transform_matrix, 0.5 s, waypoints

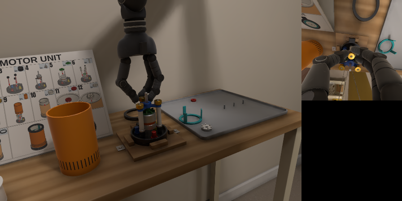R 586 -66 133, 0 -1 -100, -30 -95 0, 12, tips 0 -20 176, 15 7 173, -15 22 178. Base. Camera 163 308 307, 68 -66 -32, -71 -70 -7
matrix: 0.953 -0.302 0.002 0.586 -0.302 -0.953 -0.005 -0.066 0.003 0.005 -1.000 0.133; gripper: 0.012; thumb: 0.000 -0.020 0.176; index: 0.015 0.007 0.173; middle: -0.015 0.022 0.178
base: 0.000 0.000 0.000

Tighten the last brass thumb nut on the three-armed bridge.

matrix: 0.815 0.579 -0.003 0.585 0.579 -0.815 -0.005 -0.059 -0.005 0.003 -1.000 0.135; gripper: 0.010; thumb: 0.000 -0.019 0.175; index: 0.015 0.011 0.176; middle: -0.015 0.020 0.178
